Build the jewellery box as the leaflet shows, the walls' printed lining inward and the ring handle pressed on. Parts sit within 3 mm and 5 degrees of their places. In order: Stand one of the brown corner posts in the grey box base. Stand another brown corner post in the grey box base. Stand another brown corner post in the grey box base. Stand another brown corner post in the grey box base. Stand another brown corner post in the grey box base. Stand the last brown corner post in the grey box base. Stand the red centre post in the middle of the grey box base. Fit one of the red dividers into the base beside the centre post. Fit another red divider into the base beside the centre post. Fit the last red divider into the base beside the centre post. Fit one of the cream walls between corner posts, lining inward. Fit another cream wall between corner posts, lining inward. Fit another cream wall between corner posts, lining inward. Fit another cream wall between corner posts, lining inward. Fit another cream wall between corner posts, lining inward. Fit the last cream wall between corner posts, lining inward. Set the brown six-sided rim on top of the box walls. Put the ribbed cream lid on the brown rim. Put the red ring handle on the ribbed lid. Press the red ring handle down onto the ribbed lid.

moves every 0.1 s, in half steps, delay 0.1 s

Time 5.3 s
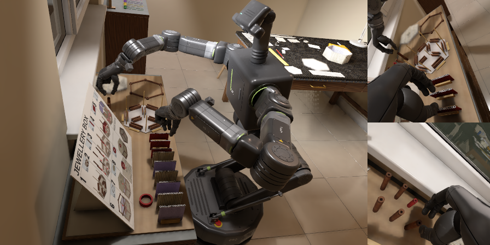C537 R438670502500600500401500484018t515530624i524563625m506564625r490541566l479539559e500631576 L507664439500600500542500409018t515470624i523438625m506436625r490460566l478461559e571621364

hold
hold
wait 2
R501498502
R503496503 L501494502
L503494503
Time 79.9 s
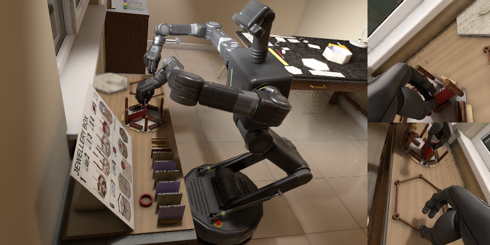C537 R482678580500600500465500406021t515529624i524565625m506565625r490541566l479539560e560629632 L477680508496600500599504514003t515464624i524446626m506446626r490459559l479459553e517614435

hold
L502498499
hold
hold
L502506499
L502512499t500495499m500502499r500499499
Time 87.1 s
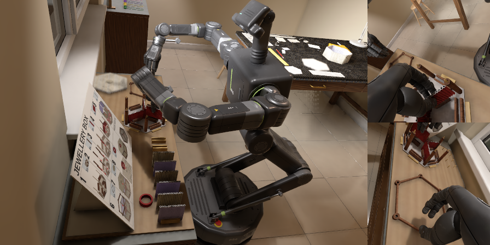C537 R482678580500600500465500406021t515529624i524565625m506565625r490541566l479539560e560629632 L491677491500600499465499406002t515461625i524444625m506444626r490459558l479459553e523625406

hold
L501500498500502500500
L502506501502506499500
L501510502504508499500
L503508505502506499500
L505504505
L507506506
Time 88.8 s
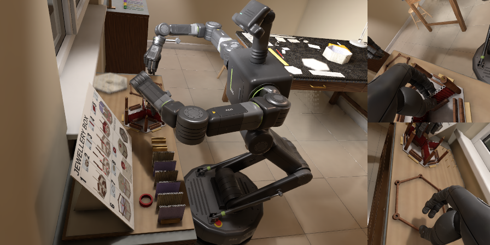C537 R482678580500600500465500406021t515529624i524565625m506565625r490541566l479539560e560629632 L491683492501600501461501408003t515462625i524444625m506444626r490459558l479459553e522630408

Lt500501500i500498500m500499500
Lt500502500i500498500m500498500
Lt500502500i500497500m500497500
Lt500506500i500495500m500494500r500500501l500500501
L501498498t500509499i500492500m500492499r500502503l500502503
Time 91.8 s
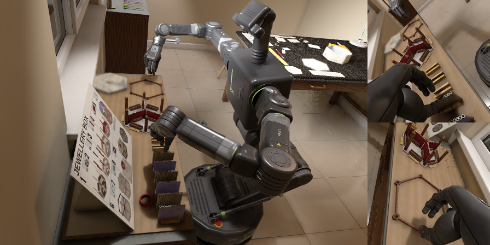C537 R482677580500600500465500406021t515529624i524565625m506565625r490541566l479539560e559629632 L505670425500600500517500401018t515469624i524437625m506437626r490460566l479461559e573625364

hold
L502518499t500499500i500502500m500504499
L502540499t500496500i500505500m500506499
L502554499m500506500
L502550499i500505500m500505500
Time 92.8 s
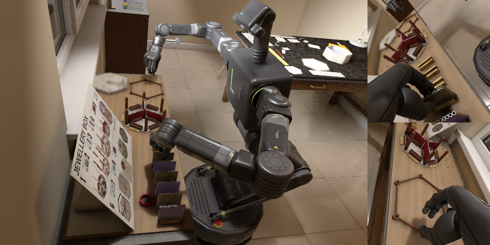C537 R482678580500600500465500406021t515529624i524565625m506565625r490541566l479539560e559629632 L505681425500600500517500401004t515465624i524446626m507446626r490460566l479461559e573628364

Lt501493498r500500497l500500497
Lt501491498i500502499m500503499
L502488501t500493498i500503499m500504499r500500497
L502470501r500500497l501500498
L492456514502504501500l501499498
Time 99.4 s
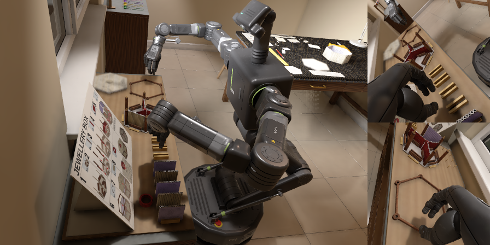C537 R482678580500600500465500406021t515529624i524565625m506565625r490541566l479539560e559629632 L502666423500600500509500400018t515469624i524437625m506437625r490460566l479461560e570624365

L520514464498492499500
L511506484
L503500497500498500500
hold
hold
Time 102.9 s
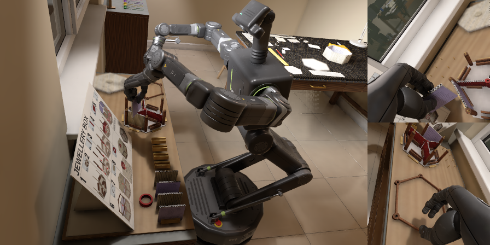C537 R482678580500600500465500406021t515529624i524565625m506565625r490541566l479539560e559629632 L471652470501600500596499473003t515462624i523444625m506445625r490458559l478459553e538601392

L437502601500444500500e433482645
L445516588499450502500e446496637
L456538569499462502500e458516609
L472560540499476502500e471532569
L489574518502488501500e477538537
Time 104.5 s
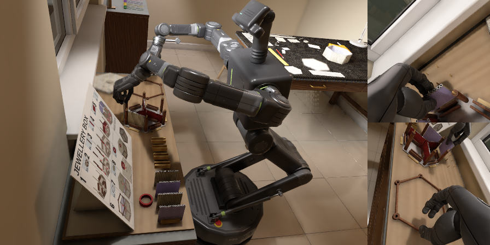C537 R482678580500600500465500406021t515529624i524565625m506565625r490541566l479539560e560629632 L456672493501600500599499516003t515463624i523445625m506445625r490458558l478459553e519607429

hold
hold
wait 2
L504500499500502500500
L508504500
L511506499499504502500
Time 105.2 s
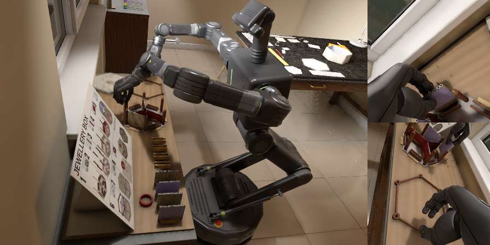C537 R482678580500600500465500406021t515529624i524565625m506565625r490541566l479539560e560629632 L457673493501600500599499516003t515463624i523445625m506445625r490458558l478459553e519607429

L513506499
L513506499
L513504499
L509506498
L504508499
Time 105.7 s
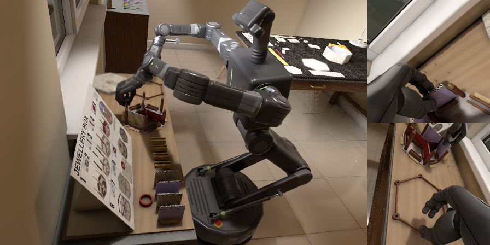C537 R482678580500600500465500406021t515529624i524565625m506565625r490541566l479539560e560629632 L459675493500600499599500514003t515463624i523445625m506445625r490458558l478459553e519607428

L502510499
L502510499
hold
hold
hold
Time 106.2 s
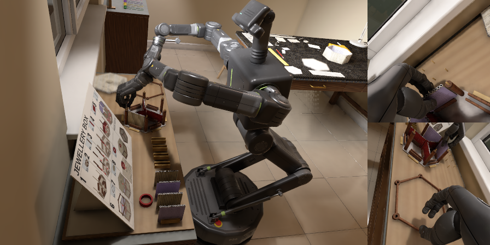C537 R482678580500600500465500406021t515529624i524565625m506565625r490541566l479539560e560629632 L459677493500600499599500514003t515463624i523445625m506445625r490458558l478459553e519609428

hold
L502504499
L502510499t501495499i500502500m500503499
L502512499t500498500i500501500m500501500
L500508500t500501500i500499500m500499500
Lt500501500m500499500
Lt500502500i500498500m500498500
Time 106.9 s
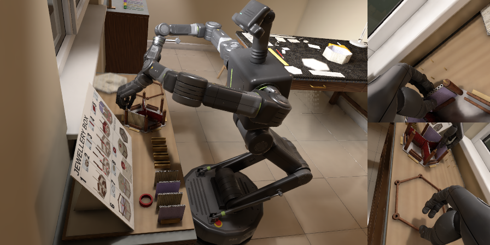C537 R482678580500600500465500406021t515529624i524565625m506565625r490541566l479539560e560629632 L459680493500600499599500514004t515463625i524444626m506444625r490458558l478459553e518610428

L502498499t500503500i500497500m500497500
Lt500506500i500494500m500494500r500501501l500500501
Lt500507500i500492500m500492500r500500503l500501504
Lr500499504
Lm500496500r500500504l500500503
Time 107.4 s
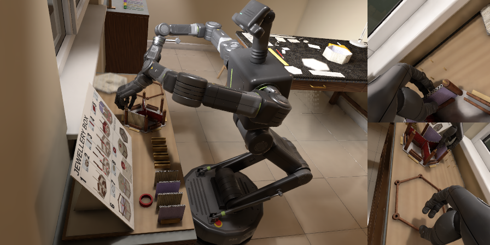C537 R482678580500600500465500406021t515529624i524565625m506565625r490541566l479539560e560629632 L459680493500600499599500514016t515469625i523438625m506438625r490458559l478459554e518610428

Ll500500502
L502494499t500498500i500502500m500502500r500500502
L502478499r500500502e504486499
L505458495502502501500l501500501e507474496
L511438484500508500500r500501501e514464479
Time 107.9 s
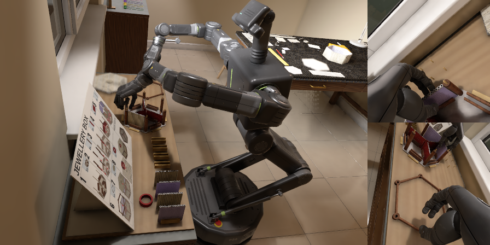C537 R482678580500600500465500406021t515529624i524565625m506565625r490541566l479539560e560629632 L459679493500600499599500514020t515471625i524436625m506436625r490458564l478460558e519610428

L520436466500516500500r500501501e521466452
L536454435500530500500l500501501e535474410
L550478410500542500500r500501501
L558494394500550500500
L561500390501554498500
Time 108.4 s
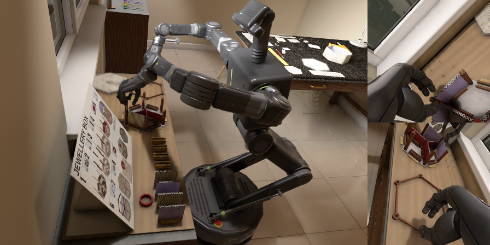C537 R482678580500600500465500406021t515529624i524565625m506565625r490541566l479539560e560629632 L466667480500600499600500491018t515470625i523437625m506437625r490459566l478461559e529603404

L563498391501554498500e584518376
L560496394500552500500e593520387
L560496394500552500500e599528397
L561498392501552498500e602536408
L561500392501552498500e597540425
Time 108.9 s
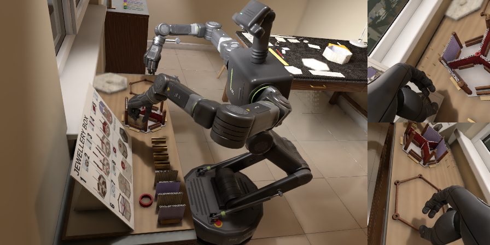C537 R482677580500600500465500406021t515529624i524565625m506565625r490541566l479539560e560629632 L479667456500600500588500453018t515470625i523437625m506437625r490460566l478461559e547608380

L559498392500554500500e596542437
L559500392498554499500e588544450
L559500392498554499500e581536462
L561504392499552498500
L561504392501554498500
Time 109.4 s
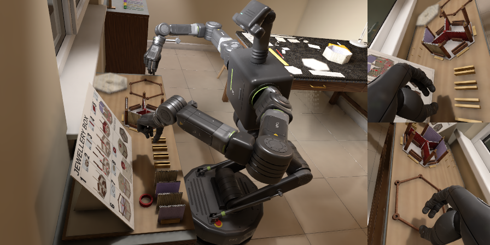C537 R482678580500600500465500406021t515529624i524565625m506565625r490541566l479539560e559629632 L494667430499600499559500419018t515470625i523437625m506437625r490460566l478461559e570618365

L560508394499552498500
L554508403499548498500
L542506424499538498500
L529504448499526498500
L515502475499514498500
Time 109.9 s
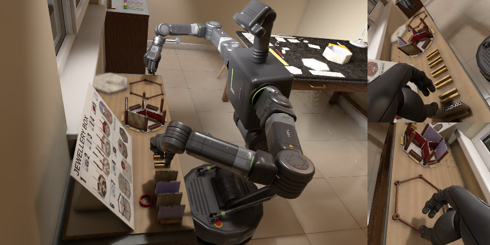C537 R482678580500600500465500406021t515529624i524565625m506565625r490541566l479539560e559629632 L507669406499600500523500403018t515470625i523437625m506437625r490460566l478461559e583624361

hold
hold
hold
hold
hold
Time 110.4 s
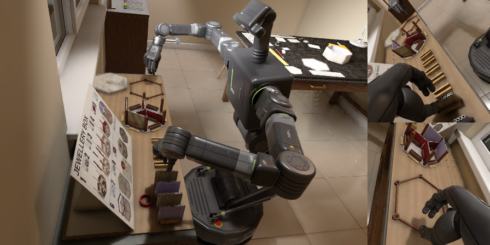C537 R482678580500600500465500406021t515529624i524565625m506565625r490541566l479539560e559629632 L508670403500600500517499401018t515470625i523437625m506437625r490460566l478461559e583624361

L500500500
hold
hold
L502498501
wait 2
L502510499t500494500i500505500m500505500
L502524499
L502538499501500502500t500494500i500505500m500505500
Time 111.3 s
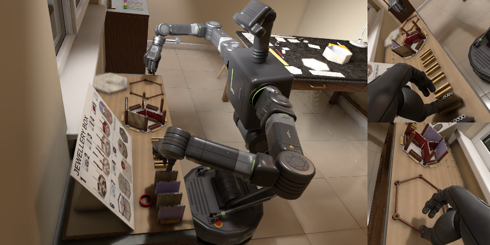C537 R482678580500600500465500406021t515529624i524565625m506565625r490541566l479539560e559629632 L508671403500600499517499401013t515467625i524439626m506439625r490460566l478461559e583624361

L501542498t500494500i500505500m500505500
L501540498t500494500i500505500m500505500
L501532498t500494500i500506500m500505500
L502518499t501495498i500502499m500501499
L502508499t501490496i499503498m500503498r500500498l501500499
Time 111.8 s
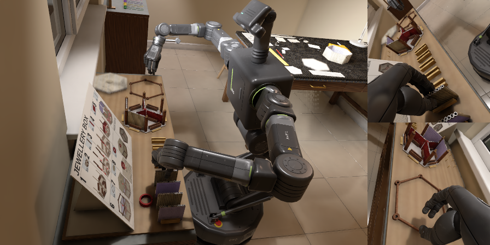C537 R482678580500600500465500406021t515529624i524565625m506565625r490541566l479539560e559629632 L508680403499600500517500401003t514463626i524445626m507445626r490460566l478461559e584627361

Lr500500497l501500497
hold
Lr500500497l501500497
Lr500500497l500500498
hold
L502490501r500499497l500499498
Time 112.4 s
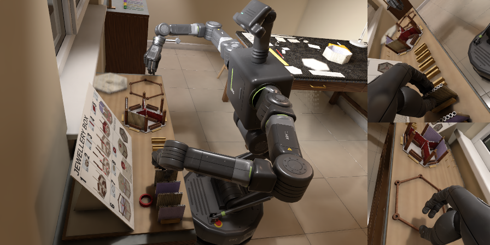C537 R482678580500600500465500406021t515529624i524565625m506565625r490541566l479539560e559629632 L508681402499600500517500401002t514461625i524444625m507444625r490460562l479461556e584627361

L502474501e500488500
L498460514500498500500
L493456542500492500500
L488466573500486500500
L484478597500482500500t502492498m499504498r500499499l500499499
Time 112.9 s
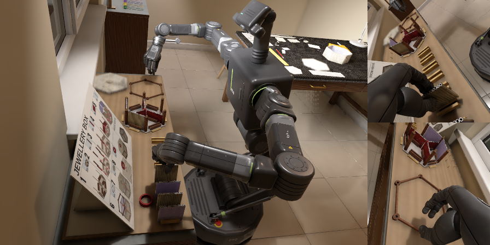C537 R482678580500600500465500406021t515529624i524565625m506565625r490541566l479539560e559629632 L508675406500600500519500402002t514461624i524444625m507444626r490459559l479460554e583625361

L481490607500480500500e462484508
L481494613500478500500e451478513
L482496611499478502500e443480518
L482498611499478502500e438478522
L482498611500478500500e427474532
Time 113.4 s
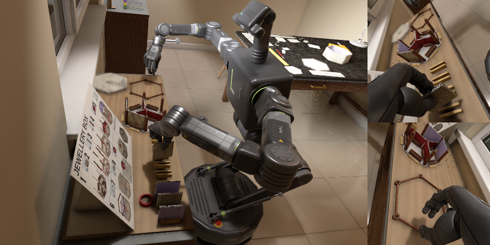C537 R482678580500600500465500406021t515529624i524565625m506565625r490541566l479539560e559629632 L503672431500600499535499406002t515461625i524444625m506444625r490458558l478459553e572621364

L482496611502478501500e425466538
L482500611502478501500
L480498611499478502500
L481498607500478500500
L483498605500478500500e421464569
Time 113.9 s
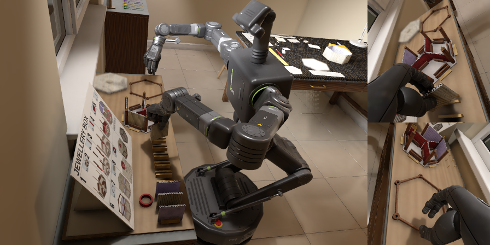C537 R482678580500600500465500406021t515529624i524565625m506565625r490541566l479539560e559629632 L498672459500600498552499414002t515461625i524444625m506444625r490458558l478459553e553613374

L487498592502480501500e434468567
L490498566501486502500
L496498538502492501500
L498498516
hold
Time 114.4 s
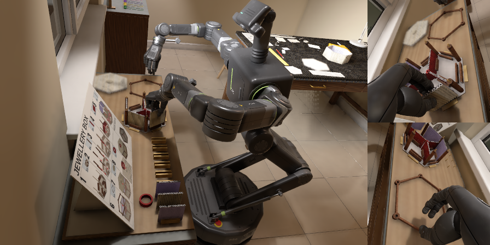C537 R482678581500600500465500406021t515529624i524565625m506565625r490541566l479539560e560629632 L495672479500600498563499422002t515461625i524444625m506444625r490458558l478459553e538607389

hold
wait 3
L503498497
hold
hold
hold
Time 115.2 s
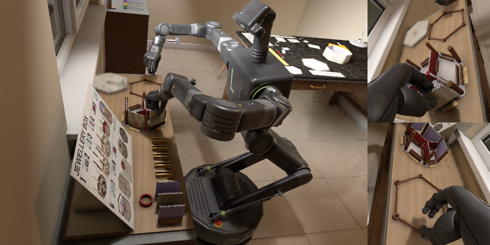C537 R482678580500600500465500406021t515529624i524565625m506565625r490541566l479539560e559629632 L495672479500600499563499422002t515461625i524444625m506444625r490458558l478459553e538607389

L502500499501500502500
L500504500503500505500
L498508499506502508500
L498508501507502506500
L497508503
L496506505
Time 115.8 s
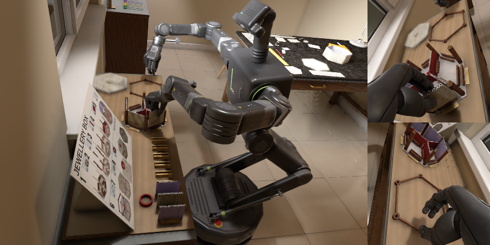C537 R482678580500600500465500406021t515529624i524565625m506565625r490541566l479539560e559629632 L494674480496600502562504422002t515461625i524444625m506444625r490458558l478459553e539609388

L497508503
L500508500
L502510499
L502508499
hold
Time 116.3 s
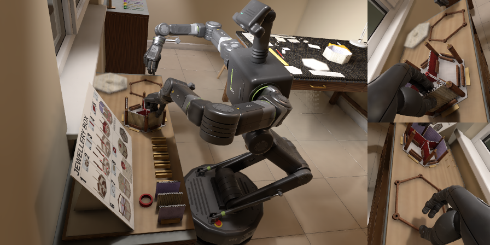C537 R482678580500600500465500406021t515529624i524565625m506565625r490541566l479539560e559629632 L493676481496600502562504422002t515461625i524444625m506444625r490458558l478459553e537611389

L502500499
hold
hold
L502506499
L501512498t500494498m500503499
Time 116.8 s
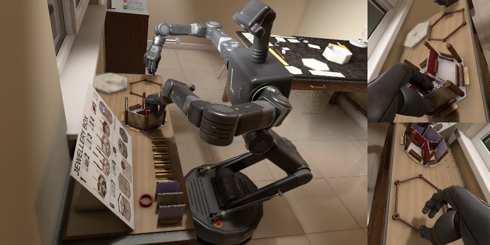C537 R482678580500600500465500406021t515529624i524565625m506565625r490541566l479539560e559629632 L493677481496600502562504422002t515461625i524444625m506444625r490458558l478459553e537611389

L501514498t500498500i500501500m500501500
L501508498t500501500i500499500m500499500
Lt500501500i500498500m500499500
Lt500502500i500498500m500498500
Lt500502500i500497500m500497500
Lt500507500i500495500m500494500r500500501l500500501
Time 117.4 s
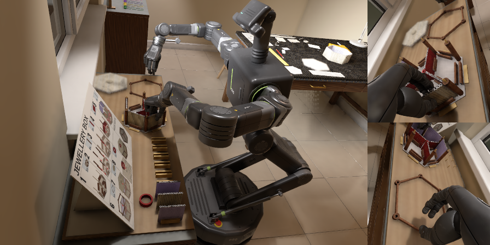C537 R482678580500600500465500406021t515529624i524565625m506565625r490541566l479539560e559629632 L493680481496600502562504422007t514463625i524442626m506442626r490458558l478459553e537613389

Lt501509500i500492500m500492500r500502503
Lt501507499i500494500m500494500r500503504l501503503
Li500497500r500502504l501502503
Lr500500502l500501503
L502486499t500498500i500503500m500503500r500500502l500500502
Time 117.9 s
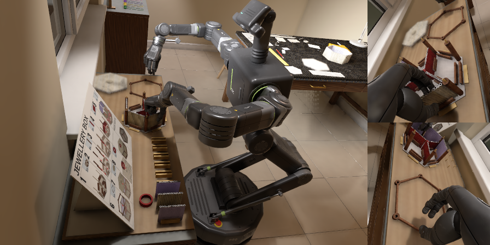C537 R482678580500600500465500406021t515529624i524565625m506565625r490541566l479539560e559629632 L493680481496600502562504422023t515472624i524434625m506434626r490461563l479461556e537613389

L502468499r500500502l500500502e503478503
L502440499499502502500e510464501
L504416495500504500500r500500502l500500502e517458498
L508418469500508500500r500499501e536470475
L517454424498514499500e560502442
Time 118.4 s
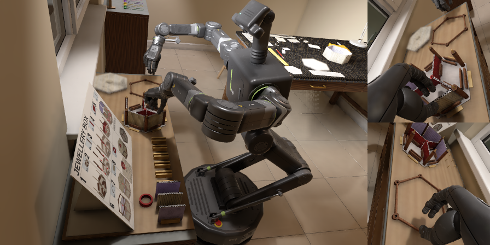C537 R482677581500600500465500406021t515529624i524565625m506565625r490541566l479539560e560629632 L493666479496600502560504420018t515470624i524437625m506437626r490460566l479461559e541606387

L524484388499518498500e576528426
L524496374499520498500e588536422
L526498374499520498500
L527500379498518499500
L525498378498518499500
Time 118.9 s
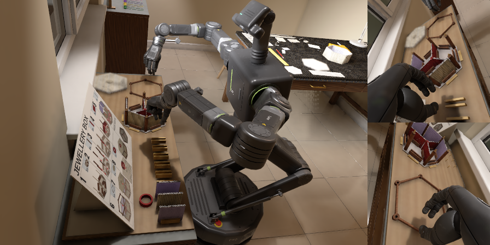C537 R482678580500600500465500406021t515529624i524565625m506565625r490541566l479539560e559629632 L499664450497600502547503412018t515470624i524437625m506437626r490460566l479461559e562614369

L525498378499520498500
L525498378499520498500e572522472
L526500376497520497500
L526504376496520499500
L526508376496520499500
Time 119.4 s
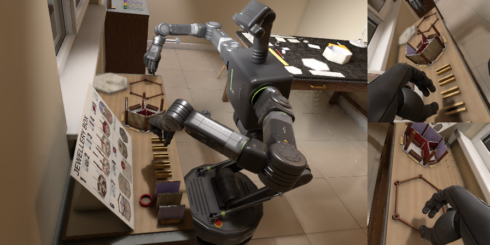C537 R482678580500600500465500406021t515529624i524565625m506565625r490541566l479539560e559629632 L504664423499600501533501406018t515470624i524437625m506437626r490460566l479461559e576620363

L525514380499518498500
L524522382499518498500
L522526398499516498500
L517520424496512499500
L510512455496508499500e504496499
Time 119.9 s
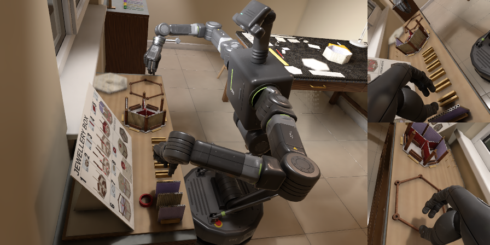C537 R482678580500600500465500406021t515529624i524565625m506565625r490541566l479539560e559629632 L510669396500600501519501402018t515470624i524437625m506437626r490460566l479461559e586625361

L505504481498504499500
L501500496
hold
hold
hold
hold
